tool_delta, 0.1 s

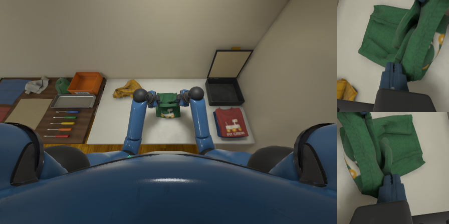R 65 644 416, -32 86 39, 12 -37 92, 2. L -69 645 410, 29 86 41, 20 37 -91, 2. Base. Head 0 63. Camera 796, 0 89 46, 100 0 0

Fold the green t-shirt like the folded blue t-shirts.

R498518515506499502498 L497481514494499498499 B500500500
